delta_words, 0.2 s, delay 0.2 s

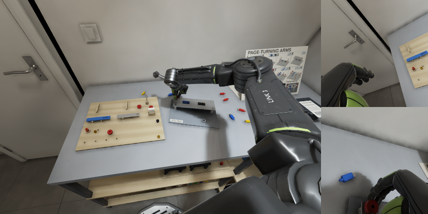R 96 517 590, 0 100 -1, 54 0 84, 15, tips 11 33 124, 24 63 125, 7 63 125, -10 43 56, -22 42 51. L -390 197 141, 0 100 0, 39 0 -92, 96, tips 15 12 123, 21 -106 124, 4 -106 125, -13 -107 122, -28 -104 102. Base. Head -23 46. Camera 573, 0 72 70, 100 0 0

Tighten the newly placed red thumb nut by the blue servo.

R left 1 up 1 away 1 cw 3 close 15t514525490i498490497m499487494r500499500l500500500 L down 1 tipaway 0 B500500500
